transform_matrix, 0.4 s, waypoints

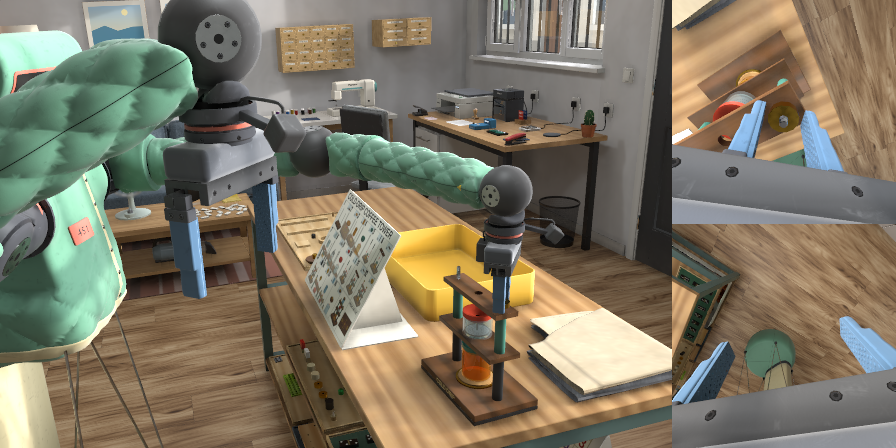R 587 -654 520, 0 0 -100, -43 -90 0, 110. L 967 -180 234, 0 0 -100, -39 -92 0, 38. Base. Camera 707 -1216 742, -3 95 -32, 100 2 -5
right matrix: 0.901 -0.433 -0.004 0.587 -0.433 -0.901 0.000 -0.654 -0.003 0.001 -1.000 0.520; gripper: 0.110
left matrix: 0.920 -0.391 0.002 0.967 -0.391 -0.920 0.001 -0.180 0.002 -0.002 -1.000 0.234; gripper: 0.038
base: 0.000 0.000 0.000

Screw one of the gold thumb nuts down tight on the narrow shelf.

right matrix: 0.901 -0.433 -0.004 0.587 -0.433 -0.901 0.000 -0.654 -0.003 0.002 -1.000 0.520
left matrix: 0.994 -0.111 0.000 0.968 -0.111 -0.994 0.003 -0.181 -0.001 -0.003 -1.000 0.233
